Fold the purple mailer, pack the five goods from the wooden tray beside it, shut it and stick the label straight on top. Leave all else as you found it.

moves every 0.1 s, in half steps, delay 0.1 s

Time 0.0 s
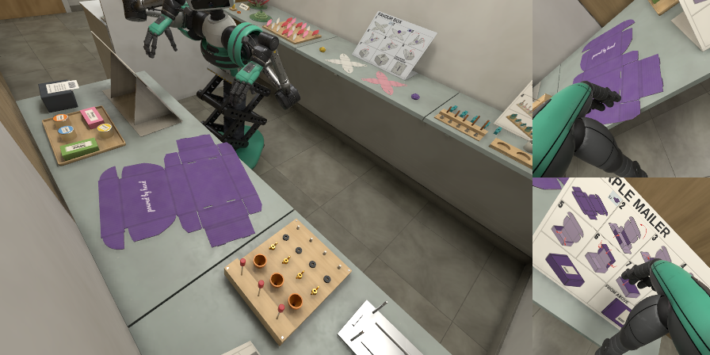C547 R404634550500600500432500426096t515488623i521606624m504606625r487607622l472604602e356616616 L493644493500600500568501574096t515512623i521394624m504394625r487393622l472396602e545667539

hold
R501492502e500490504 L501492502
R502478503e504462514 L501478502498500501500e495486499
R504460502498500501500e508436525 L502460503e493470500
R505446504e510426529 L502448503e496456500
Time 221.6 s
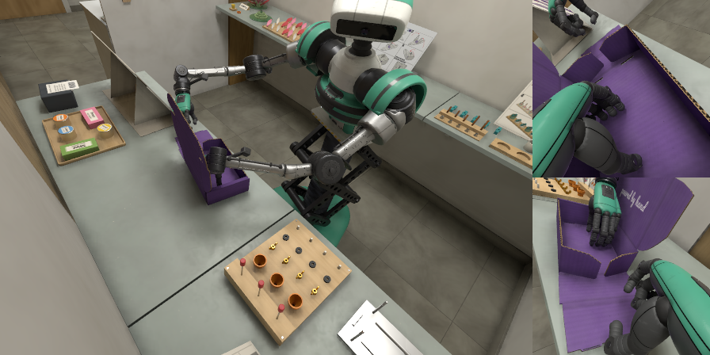C547 R446677476529593477496477403028t516518607i516577608m506544574r490540566l478539559e503641548 L474684416505600505550502413065t515493625i521413625m504413625r487412622l473412610e562643399

R491520508514464536500 Lt501503499
R491520508512464537500 Lm498492501
R491518505510470529500
R494510501506484515500
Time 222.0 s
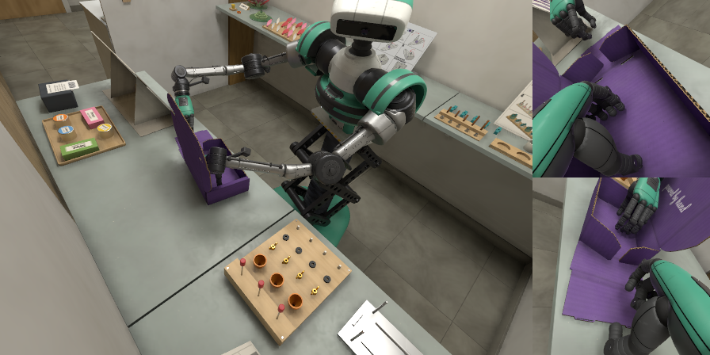C547 R444682479506599491530490405030t516516607i516579607m506543574r490540566l478539559e501638546 L474684416505600505550502413067t515494624i521413625m504413625r487412622l473412610e563643399

L501522497
R496502500 Lm499492502
hold
R496510498
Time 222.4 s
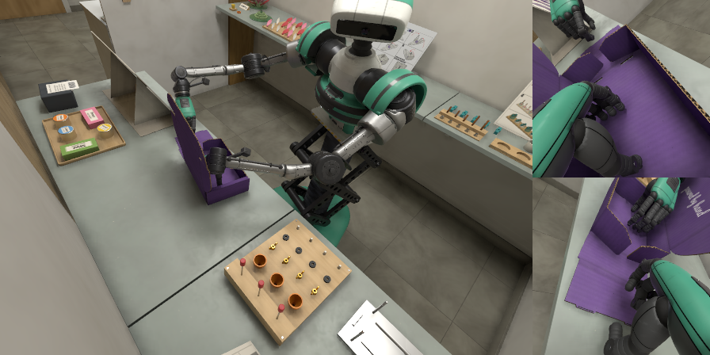C547 R443683479502600493534493406030t516516607i516579607m506543574r490540566l478539559e501638546 L474684416506600505550502413067t515494624i521413625m504412625r487412622l473412610e562643399

R496526493
R498538492500498500500
R498540492
R499530494 Lt500501500
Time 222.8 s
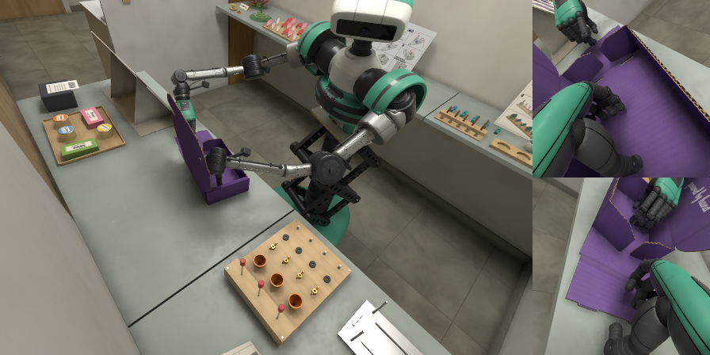C547 R443687478502600493534493406030t516516607i516579607m506543574r490540566l478539559e501639544 L474684416505600505550502413067t516494624i521413625m504413625r487412622l473412610e562643399

R498516497 Lm499492503
Lt500501501
Rt500499500
R497510499499500498500 Lt500499500
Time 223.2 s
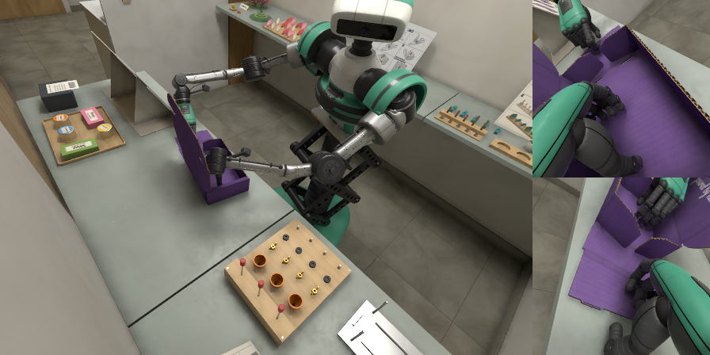C547 R443689478501600493535493407030t516516607i516578607m506543574r490540566l478539559e502640543 L474684416505600505550502414067t515495625i521413625m504413626r487412622l473412610e562643399

hold
Lt500497500i500502500m500499501
R500510496 Lt500490500i500506500m500502500
R505510488e499498503 Lt500489500m500503499
R508510482 Lt500492500i500502500m500502500
R510510478t500499500 Lt500494500i500498500
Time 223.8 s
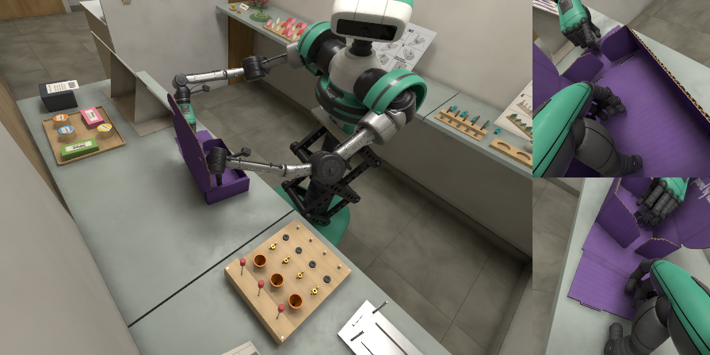C547 R443689477501600493535493406030t516516607i516578607m506543574r490540566l478539559e502640544 L474684416506600505550501414064t515494624i521418625m504412625r487412622l473412610e562643399

R508508479 Lt500495500
R506508487 Lt500497500i500497500m500501501
Rt500499500
R501510495t501500500 Lt500498500
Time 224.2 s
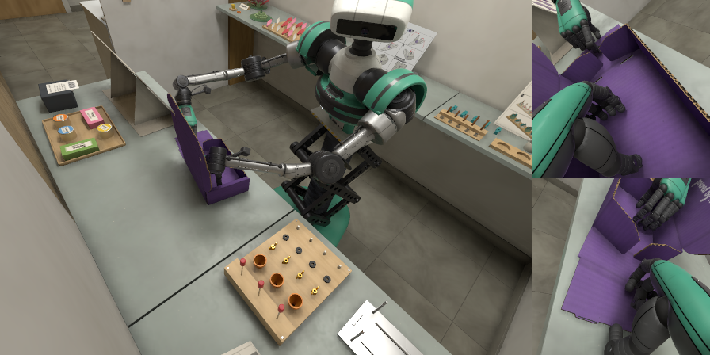C547 R445689474501600493535493406032t515514607i516578607m506543574r490540566l478539559e502640544 L474684416506600504550501414065t515494624i521415625m504413624r487412622l473412610e562642399

R501508495 Li500499500
R501502495t501501500 Lt500498500
R501494495 Lm500500501
R501486495
R502480492t502502499 Lt499498500
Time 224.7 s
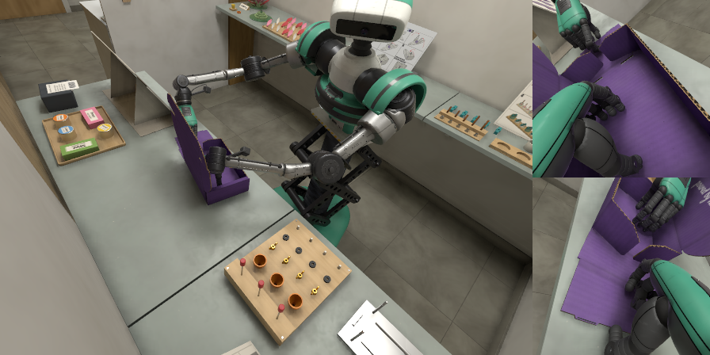C547 R445688474502600493535493407032t515514608i516578607m506543574r490540566l478539559e502640544 L474684417506600504550501414066t516494624i521414625m505413624r487412622l473412610e562643399

R505474488t502503499 Li500499500
R507470484
R508470482
R510472478t500504498
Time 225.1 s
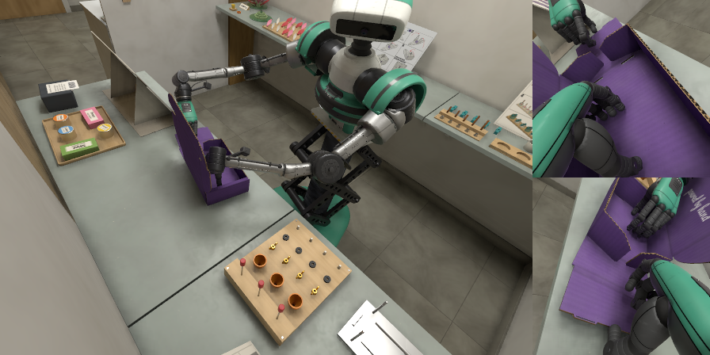C547 R446683473502600493535493407033t517513608i516578607m506543574r490540566l478539559e501639544 L474684416506600504550501414067t515496624i521413625m505415623r487412622l473412610e562642399

R511476475
R512476472494500497500t499505497 Lt501497501
R508472470482500492500t499501499
R505466469471500489500t499498500
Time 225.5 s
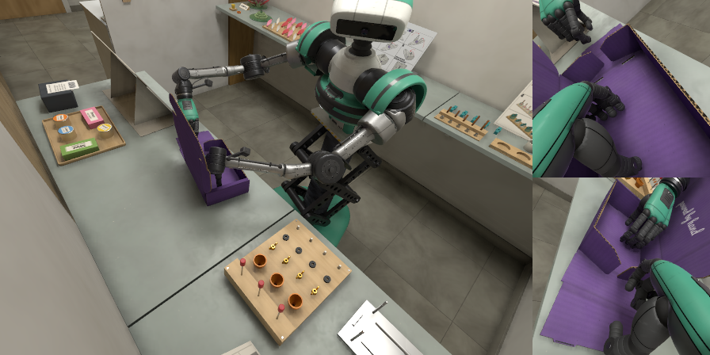C547 R449677468503599490535489407028t516518606i516578607m506543574r490540566l478539559e501638544 L474684416506600504550501414066t514496624i521413625m504416623r487412622l473412610e562642399

R505464469467500487500t500497501
R512462461467500487500
R524458446472500488500 Lt501496500i500501500
R534458436479500492500 Lt501494500
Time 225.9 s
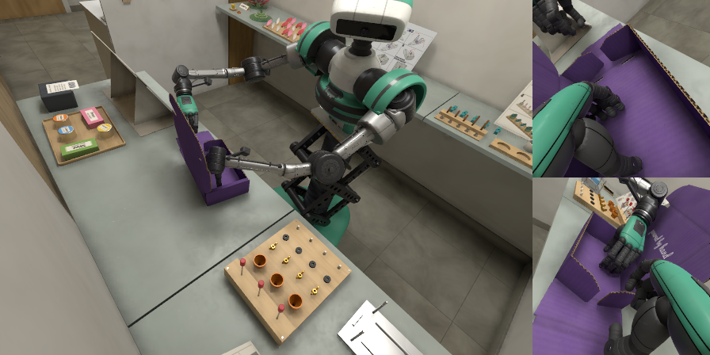C547 R451669460512594467533465412031t516515607i516579607m506543574r490540566l478539559e502641542 L474684416506600504550500414066t514496624i521413625m504416623r487412622l473412610e562642399

R535464438483500494500
R525480453488500495500 Lt501495500
R511492475494500497500 Lt501496500
hold
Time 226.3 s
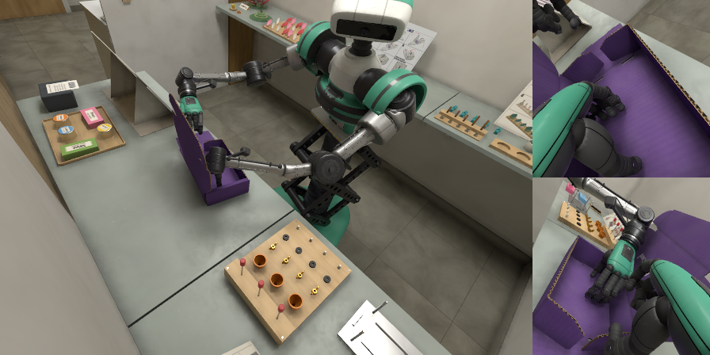C547 R458662448515589458531455416031t516515607i516579607m506543574r490540566l478539559e503644539 L474684416506600504550500414066t514495624i521414625m504415623r487412622l473412610e562642399

Lt501497500
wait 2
Li500499500
hold
R496502498
hold
Lt501497501
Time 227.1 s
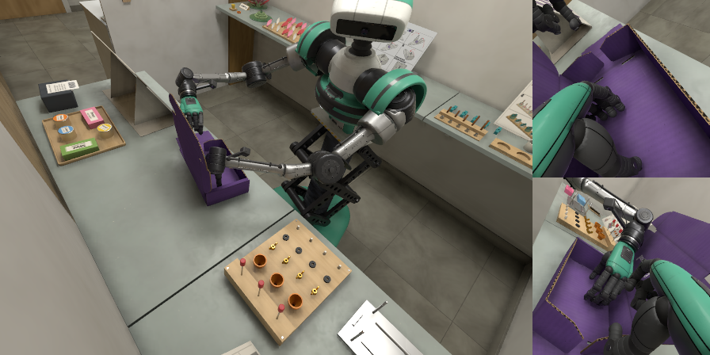C547 R458662448515589457531454417031t516515607i516579607m506543574r490540566l478539559e503644539 L474684416506600504550501414066t514496624i521414625m504416623r487412622l473412610e562642399

hold
R495504503
R483518533511502503500e496488521 L502522499
R464534570523502507500e493480535 L503524498
R454540592527502510500e492478537 L503526498
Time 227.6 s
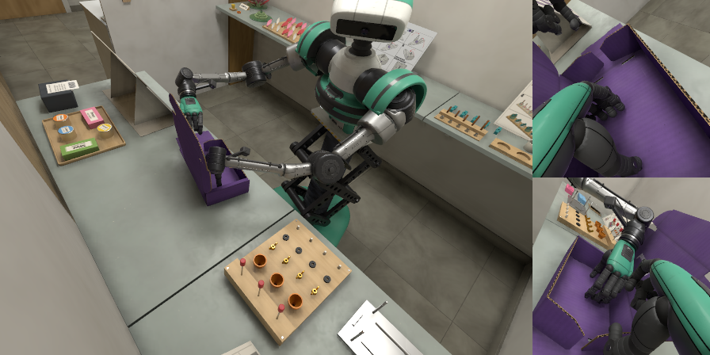C547 R457663450515590459531457415031t516515607i516579607m506543574r490540566l478539559e503643540 L474684416506600504550500414066t514496624i521413625m505416623r487412622l473412610e562642399

R454546592528502509500 L503528498
R460554577526502508500
R468564560523500507500
R476570542519500505500
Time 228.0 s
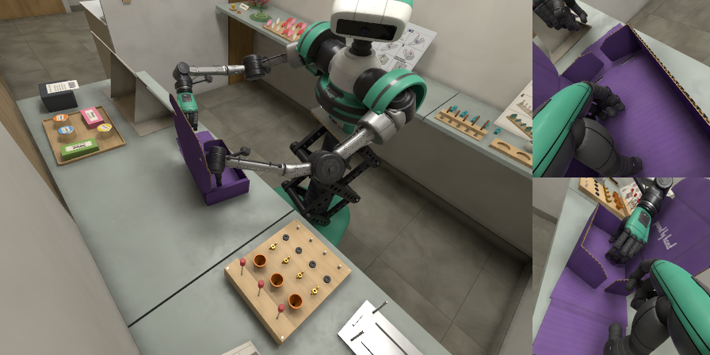C547 R447675471507597478532477408031t516515607i516579607m506543574r490540566l478539559e502639547 L474684416506600504550500414066t514496624i521413625m504416623r487412622l473412610e562642399

R482572529515500505500 Lt501496500
R489564513509500504500
R497550502505500501500
R498528497
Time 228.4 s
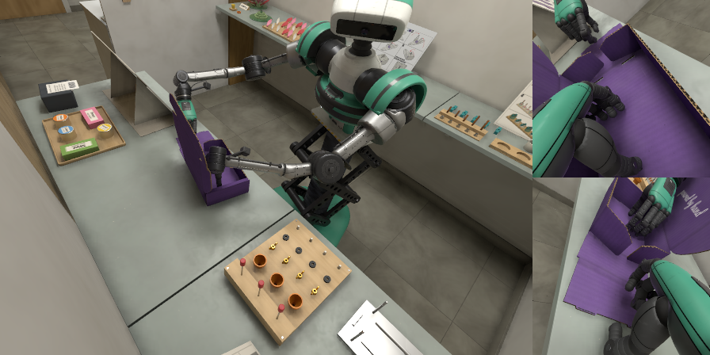C547 R445687477504599487533486407031t516515607i516579607m506543574r490540566l478539559e502641546 L474684416506600504550500414067t514496624i521413625m504416623r487412622l473412610e562642399

hold
Lt501497500
hold
R498512497t499500500
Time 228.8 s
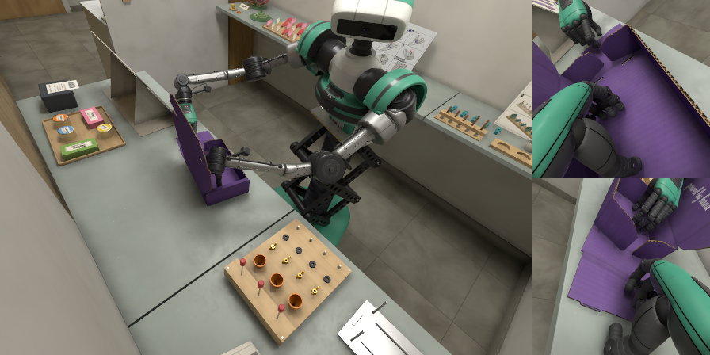C547 R445689477503599488533488406030t516516607i516579607m506543574r490540566l478539559e503641545 L474684416506600504550500414067t514496624i521413625m504416623r487412622l473412610e562642399

R501512490503500501500 L501530497
R506514483507500500500 L502534499t501497501
R507512480
R506512483502500499500t501499500 L500534500
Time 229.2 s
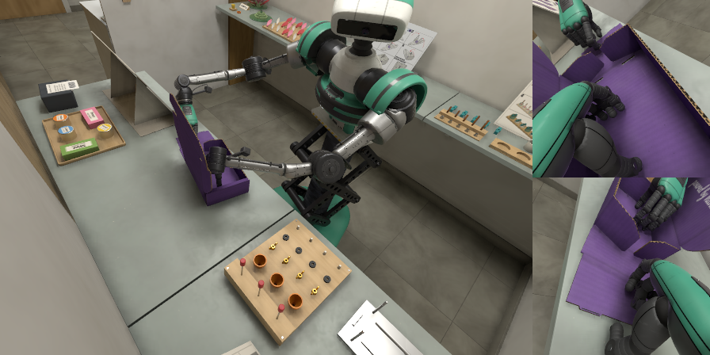C547 R446689475502600492533492406030t515516607i516579607m506543574r490540566l478539559e503641545 L474684416506600504550501414067t514497624i521414625m504417623r487412622l473412610e562642399

R505510485 L501534502
R505510488 L501534502
R503510489
Rt502500500 L500534500
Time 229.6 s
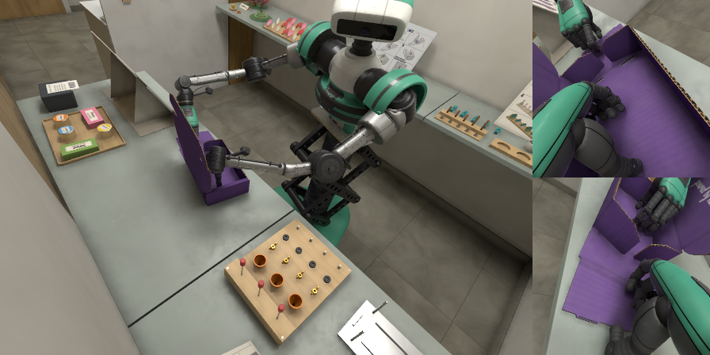C547 R446689474501600492533492406032t514514607i516579607m506543574r490540566l478539559e503641545 L474684417506600504550500414067t514498624i521415625m504418623r487412622l473412610e562642399

Rt502501500
hold
R502508492t503502500 L502534499
R502506492
R502502492
R501498490t503503499
R501492490t504503499
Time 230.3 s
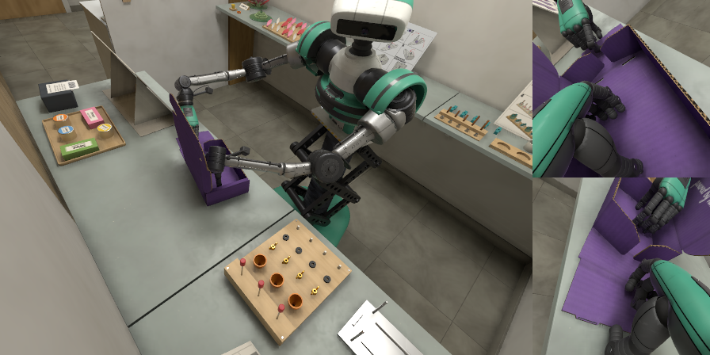C547 R447689474501600492533492406032t515514608i516579607m506543574r490540566l478539559e503641545 L474684417506600504550501414067t514499624i521416625m505419623r487412622l473412610e562642399

R503486489
R504478486t504504498
R506474483
R508472479
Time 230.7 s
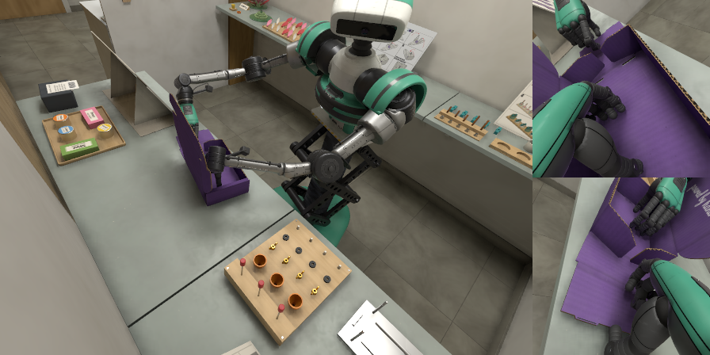C547 R447685473502600492533492406032t515514608i516579607m506543574r490540566l478539559e502640545 L474684417506600504550501414067t514499624i521416625m505419623r487412622l473412610e562642399

R511472475t503505497
R514478473e497492502
R515484470t503506496e497494502
R511494475t503505497
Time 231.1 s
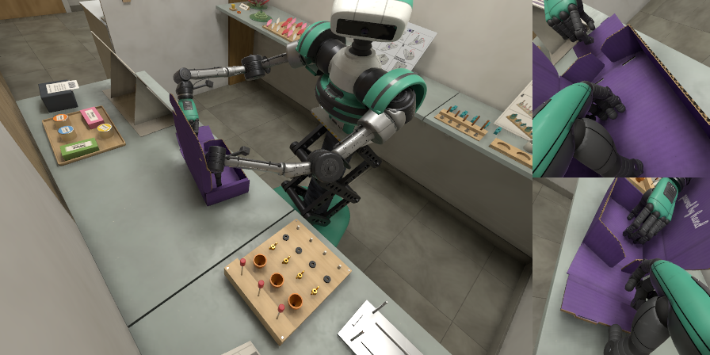C547 R448680471501600492533492406032t516514607i516579607m506543574r490540566l478539559e502639545 L474684417506600504550501414067t514499624i521416625m505419623r487412622l473412610e562642399

hold
hold
R505514488
Rt502500499
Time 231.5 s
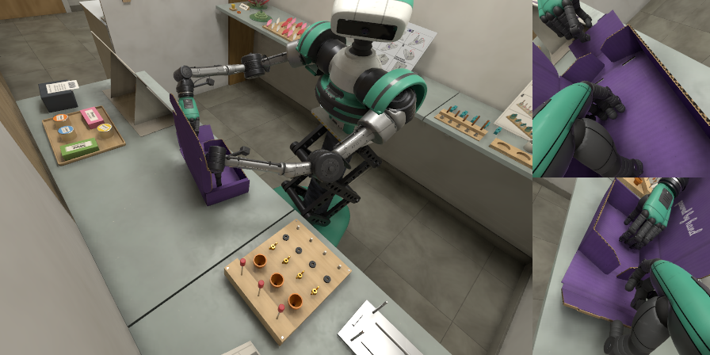C547 R449677469501600492533492406027t517519606i516579607m506543574r490540566l478539559e501638545 L474684417506600504550501414067t514499624i521416625m504419623r487412622l473412610e562642399

Rt502499500
Rt502498500
R506510487492500495500t502498500
R509500483481500491500t502498500
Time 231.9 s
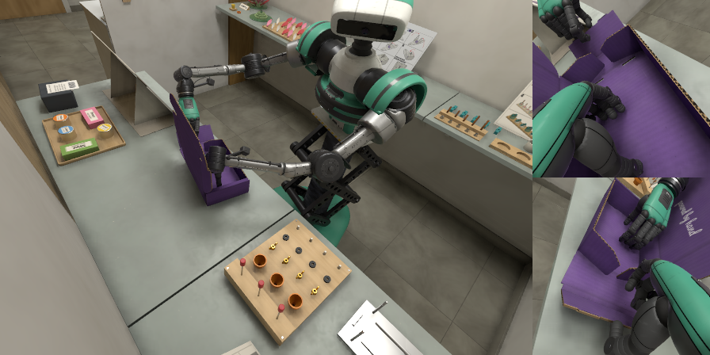C547 R449677469501600492533492406029t516517606i516579607m506543574r490540566l478539559e501638546 L474684417506600504550501414067t514499624i521416625m504419623r487412622l473412610e562642399

R512492477471498487500 L502532496
R513492471469498486500 L502530496
R516496465469500486500
R519504461470500488500 L502528496
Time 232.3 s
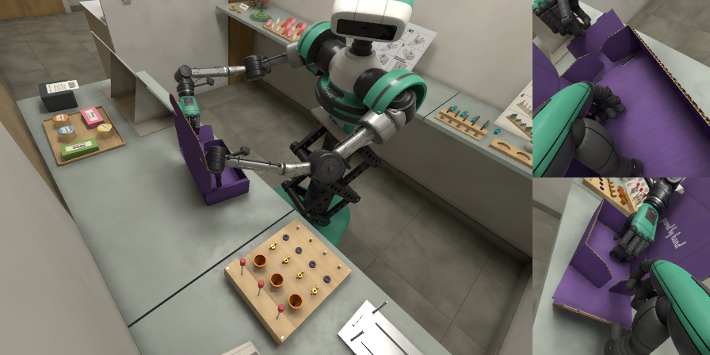C547 R451673465507597476533475409030t516516607i516579607m506543574r490540566l478539559e502641546 L474684417506600504550500414067t514499624i521416625m504419623r487412622l473412610e562642399

R520512463472500488500t502498500
R516520468475500489500t502497500 L502526496
R512526472478500490500t502495501
R510520473480500493500t500497500
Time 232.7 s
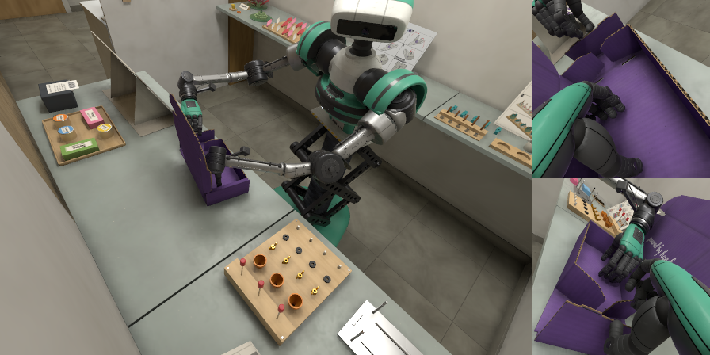C547 R455673458514590458530456415029t517517607i516579607m506543574r490540566l478539559e505646544 L474684417506600504550500414067t514498624i521415625m504417623r487412622l473412610e562642399

R510522478485500495500t499498500
R509526481488500495500
R504526484491500496500
R504524486494500497500t499499499
